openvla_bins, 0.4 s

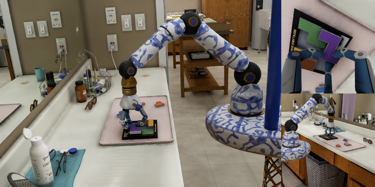R -36 142 1313, 6 95 30, -99 2 15, 28, tips 0 -23 132, 19 11 133, -17 10 132. Base. Camera 591, -7 -94 -33

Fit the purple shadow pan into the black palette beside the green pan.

128 135 131 128 128 128 23 128 128 128 128 128 128 128 128 128 128 128 128
